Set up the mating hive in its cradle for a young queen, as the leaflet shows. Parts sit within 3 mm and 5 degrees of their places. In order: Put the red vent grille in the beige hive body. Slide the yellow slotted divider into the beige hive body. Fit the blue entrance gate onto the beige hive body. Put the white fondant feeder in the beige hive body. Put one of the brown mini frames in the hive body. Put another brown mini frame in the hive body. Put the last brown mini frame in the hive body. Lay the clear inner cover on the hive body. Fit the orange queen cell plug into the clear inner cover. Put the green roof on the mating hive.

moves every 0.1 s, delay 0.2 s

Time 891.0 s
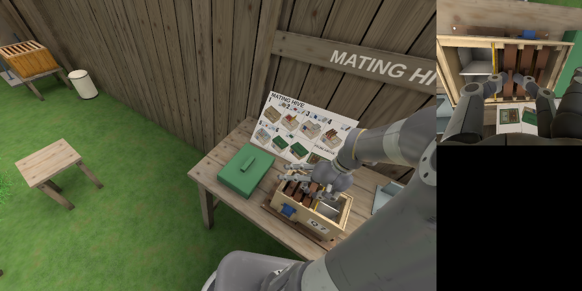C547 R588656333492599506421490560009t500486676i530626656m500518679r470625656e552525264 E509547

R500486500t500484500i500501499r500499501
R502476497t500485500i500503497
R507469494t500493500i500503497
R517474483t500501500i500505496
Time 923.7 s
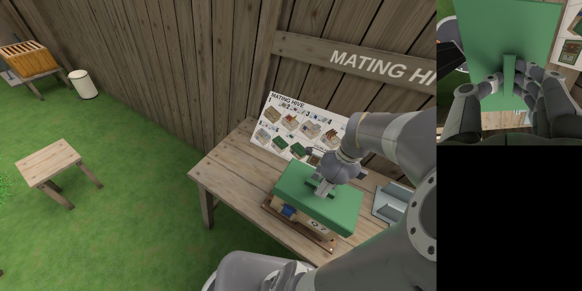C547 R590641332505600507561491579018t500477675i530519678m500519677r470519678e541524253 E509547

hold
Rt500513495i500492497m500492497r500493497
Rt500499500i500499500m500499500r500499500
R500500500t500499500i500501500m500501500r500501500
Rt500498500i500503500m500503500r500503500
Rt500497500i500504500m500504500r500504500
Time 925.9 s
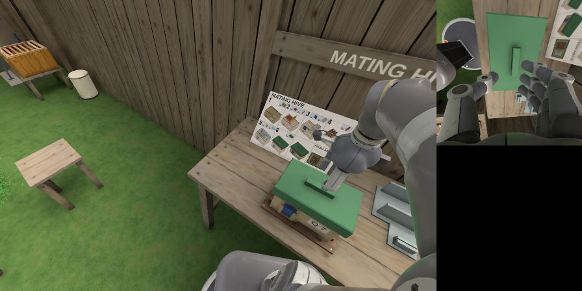C547 R585617325506599508561490579044t500465676i530532678m500532678r470532678e529526239 E509547

R499499498e518500489
R500500499e512500494
R499500500499500500500e504500499
R499500500
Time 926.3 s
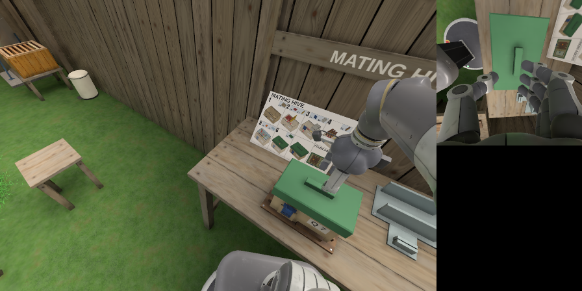C547 R583617324505600508561491579044t500465676i530532678m500532678r470532678e533526235 E509547

hold
hold
hold
R500500500
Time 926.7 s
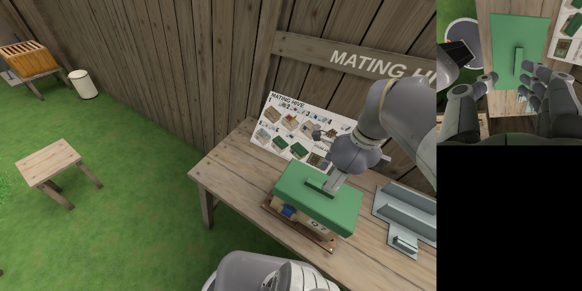C547 R583617324506600507561491579044t500465676i530532678m500532678r470532678e534526234 E509547

hold
hold
hold
hold
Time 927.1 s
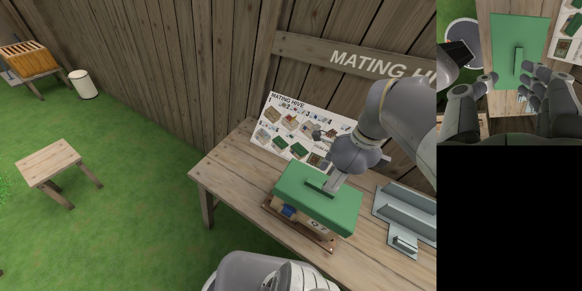C547 R583617324505600507561491579044t500465676i530532678m500532678r470532678e535526234 E509547

hold
hold
hold
hold
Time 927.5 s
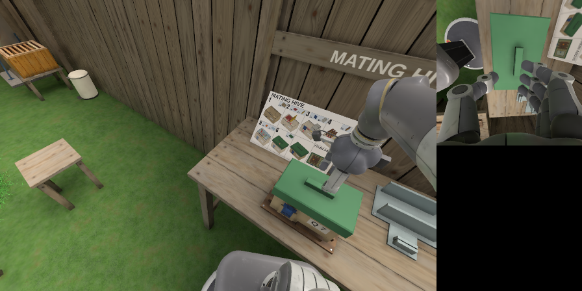C547 R583617324506600507561491579044t500465676i530532678m500532678r470532678e535526234 E509547

done
